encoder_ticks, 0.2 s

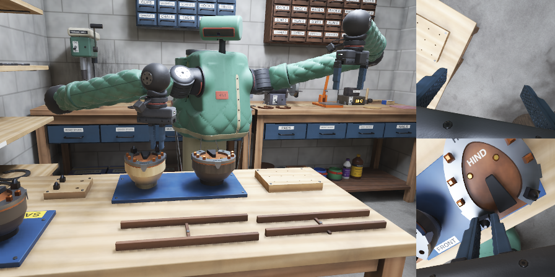R joints 46 80 -36 120 -91 102 74, 598 -508 952, 0 1 -100, -60 -80 -1, 16. L joints 111 42 -92 104 -72 98 -117, 734 147 1141, 0 0 -100, 0 100 0, 110. Torso joints 570. Base. Camera 1479 -758 1198, -87 42 -24, 43 90 2
2572,2954,1636,3416,1010,3207,2885,16,3314,2521,1002,3229,1230,3161,719,110,570,0,0,2048

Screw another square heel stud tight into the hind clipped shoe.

2570,2950,1639,3415,1007,3215,3198,16,3314,2521,1002,3229,1230,3161,719,110,570,0,0,2048
